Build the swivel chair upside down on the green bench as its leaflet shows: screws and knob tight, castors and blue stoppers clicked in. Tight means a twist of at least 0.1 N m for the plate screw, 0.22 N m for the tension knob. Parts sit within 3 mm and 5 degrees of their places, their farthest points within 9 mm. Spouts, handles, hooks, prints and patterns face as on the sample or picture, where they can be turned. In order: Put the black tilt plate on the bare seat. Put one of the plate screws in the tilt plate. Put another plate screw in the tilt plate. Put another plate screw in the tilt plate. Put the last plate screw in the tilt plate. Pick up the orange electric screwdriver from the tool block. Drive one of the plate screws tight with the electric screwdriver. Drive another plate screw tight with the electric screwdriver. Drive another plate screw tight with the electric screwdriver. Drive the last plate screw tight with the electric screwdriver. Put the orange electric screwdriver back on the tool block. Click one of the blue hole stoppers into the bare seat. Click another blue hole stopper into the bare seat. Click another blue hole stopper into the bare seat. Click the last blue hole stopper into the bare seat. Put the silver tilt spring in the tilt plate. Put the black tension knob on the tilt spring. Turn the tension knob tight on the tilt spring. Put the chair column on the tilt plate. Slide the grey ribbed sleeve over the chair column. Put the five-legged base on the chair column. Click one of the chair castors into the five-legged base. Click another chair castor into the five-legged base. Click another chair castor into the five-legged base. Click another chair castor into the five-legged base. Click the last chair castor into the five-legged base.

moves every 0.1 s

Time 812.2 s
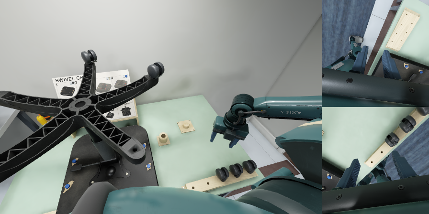C544 R565631326499600499594501467066e622542289 L374610225499600500462500592030e391514164 E478544

R517547483501477500500
R516548483501476500500
R516548483500477500500
R516547484500478500500
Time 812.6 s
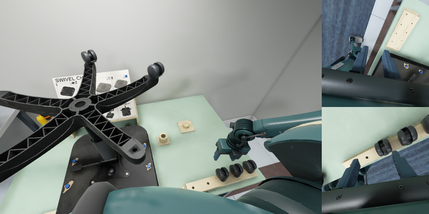C544 R573652319499600499600501502066e620545292 L374610225499600500462500592030e391514164 E478544

R514545485500480500500
R510541489500486500500e486515520
R506537494500493500500e485517519
R502534498e486521514
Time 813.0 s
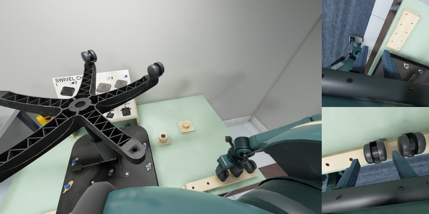C544 R577670314498600499597502523066e615552299 L374610225499600500462500592030e391514164 E478544

R501534496
R500528498500500500500
R500520500
R500511500
